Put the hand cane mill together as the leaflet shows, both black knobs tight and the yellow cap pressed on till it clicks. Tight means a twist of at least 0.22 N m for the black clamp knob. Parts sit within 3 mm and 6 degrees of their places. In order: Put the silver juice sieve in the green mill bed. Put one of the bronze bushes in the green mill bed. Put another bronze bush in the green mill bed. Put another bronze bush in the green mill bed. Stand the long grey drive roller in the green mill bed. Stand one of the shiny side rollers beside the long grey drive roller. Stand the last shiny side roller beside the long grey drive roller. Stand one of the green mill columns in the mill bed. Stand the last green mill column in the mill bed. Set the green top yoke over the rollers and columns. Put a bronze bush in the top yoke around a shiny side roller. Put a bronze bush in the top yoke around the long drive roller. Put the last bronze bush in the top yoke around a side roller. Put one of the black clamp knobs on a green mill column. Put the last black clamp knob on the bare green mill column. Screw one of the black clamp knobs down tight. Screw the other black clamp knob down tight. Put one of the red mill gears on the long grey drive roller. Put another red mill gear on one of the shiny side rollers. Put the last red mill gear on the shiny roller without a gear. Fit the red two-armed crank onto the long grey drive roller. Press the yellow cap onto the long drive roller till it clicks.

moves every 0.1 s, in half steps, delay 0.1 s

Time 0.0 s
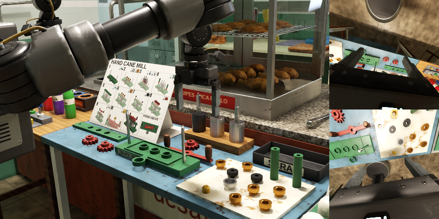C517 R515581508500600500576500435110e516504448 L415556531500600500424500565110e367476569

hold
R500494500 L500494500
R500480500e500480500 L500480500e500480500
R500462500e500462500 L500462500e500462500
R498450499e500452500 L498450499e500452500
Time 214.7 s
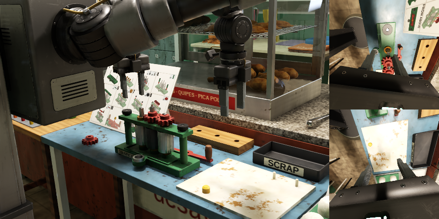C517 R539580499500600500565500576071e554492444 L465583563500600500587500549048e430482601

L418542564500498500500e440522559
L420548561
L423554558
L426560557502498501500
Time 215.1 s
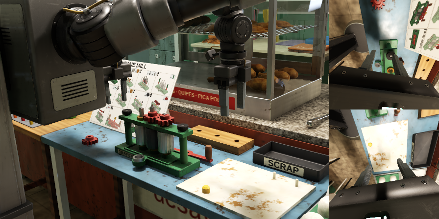C517 R539580499500600500565500576071e554491444 L449592576500600500587500550048e417487614

L427564556
L430566553500498500500
L431568551e423574549
L434572551e418584545
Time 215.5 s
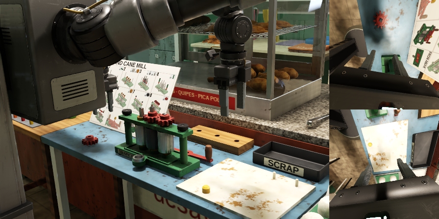C517 R539580499500600500565500576071e554491444 L435605587500600500586500551048e405498624

L438572550e420580537
L445566542500498500500e427574526
L454558534e435566520
L465548525
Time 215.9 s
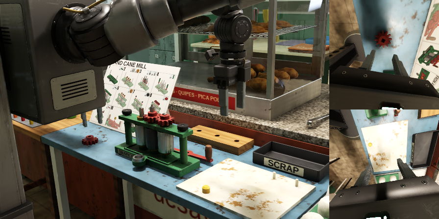C517 R538580500500600500565500576071e554491444 L423619596500600499586500551048e389514632

L479532518
hold
hold
hold
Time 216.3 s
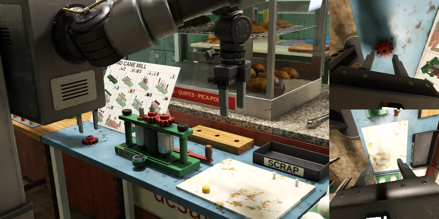C517 R538580500500600500565500576071e554491444 L419625599500600499586500552048e381521634

L500500500
hold
L499512502
L499526502
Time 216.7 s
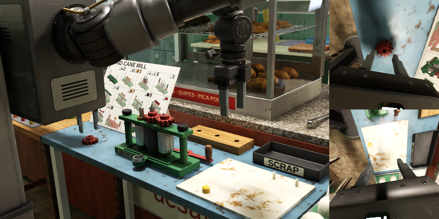C517 R539580499500600500565500576071e554491444 L419625599500600500586500551048e381521634

L499536502
L500534500500500500491
L500528500
L500518500
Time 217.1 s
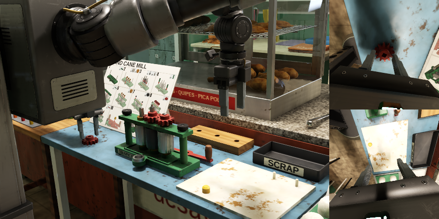C517 R539580500500600500565500576071e554491444 L419631600500600499586500551040e381526633

Le496514499
L500502500
hold
L500500500500500500461
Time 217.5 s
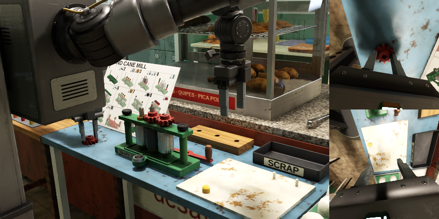C517 R539580499500600500565500576071e554491444 L419633600500600500586500551039e381529633

hold
hold
hold
hold
hold
